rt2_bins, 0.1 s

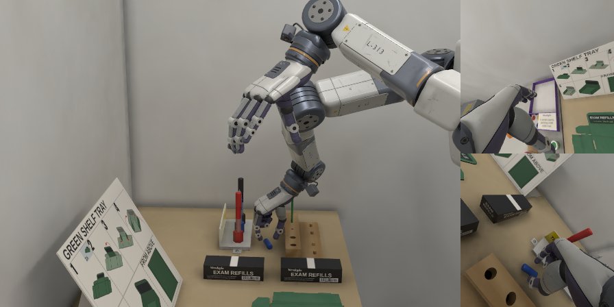R 360 -512 34, 0 -9 -100, 98 -21 2, 16, tips 15 25 125, 15 69 126, 6 44 74, -10 40 66, -21 39 59. L 625 -8 451, 0 0 -100, -100 0 0, 96, tips 15 12 123, 21 -106 124, 4 -106 125, -13 -107 122, -28 -104 102. Base. Camera 1090 915 718, -38 -88 -27, -92 40 0

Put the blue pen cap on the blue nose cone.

0 128 128 125 128 128 128 211 128 128 128 128 128 128 128 128 128 128 128 128 128 128 128 128 128 128 128 128 128 0 128 128 128 128 128 128 128 128 128 128 128 128 128 128 128 128 128 128
